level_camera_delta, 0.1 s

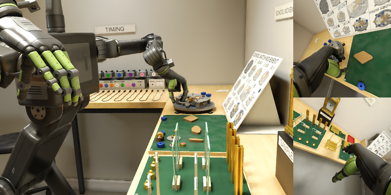R -178 90 471, 0 100 0, 93 0 -35, 96, tips 15 -12 123, 21 106 124, 4 106 125, -13 107 122, -28 104 102. L 122 267 1149, 1 100 0, -88 1 -47, 29, tips 15 -25 124, 24 -69 126, 6 -69 126, -10 -40 66, -21 -39 59. Base. Camera 344, -1 21 98, 100 5 0

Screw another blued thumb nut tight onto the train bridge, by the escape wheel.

R500500500500500500500 L460513473500486501501t501500500i500500500m500500500r500500499l500500500 B500500500
